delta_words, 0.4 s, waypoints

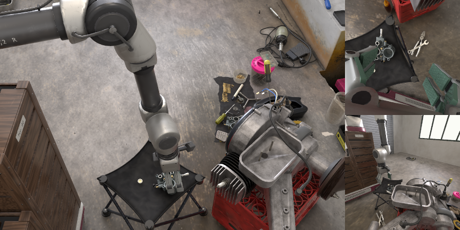R -7 1096 640, 11 99 3, 11 1 -99, 98. Camera 1564, -1 77 63, 100 1 0

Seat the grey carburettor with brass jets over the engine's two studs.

R left 22 down 55 away 42 tipaway 2 cw 16 tipright 19
